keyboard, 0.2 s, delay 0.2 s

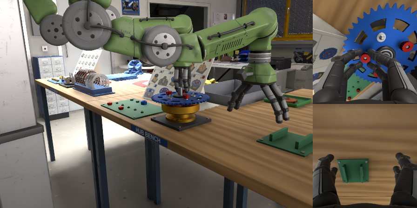R 293 222 731, 0 100 0, -60 0 80, 126, tips 19 -81 143, 18 80 143, -18 81 143, -18 -81 143. L 106 204 1060, 0 100 0, -30 0 -95, 10, tips 19 13 147, 18 -13 147, -18 -13 147, -18 13 147. Base. Camera 1183, -1 25 97, 100 3 0

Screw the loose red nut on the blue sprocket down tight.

L> a1 f2 s1 q26 x9 thumb 0 -6 0 index 0 5 0 middle 0 5 0 ring 0 -7 0
